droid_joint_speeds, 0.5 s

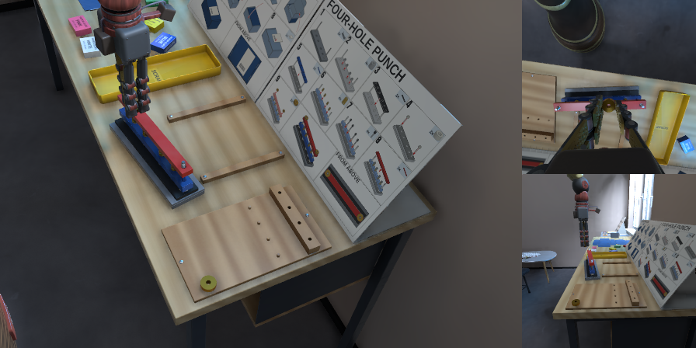R joints -36 35 38 77 -1 29 -149, 512 355 153, 0 -1 -100, -11 99 -1, 25. Torso joints 404. Camera 264 -408 869, 39 52 -76, 85 -51 9

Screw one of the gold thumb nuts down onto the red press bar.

[-0.19, 0.26, -0.13, -0.29, -0.02, 0.16, -0.17, 0.88, 0.000]
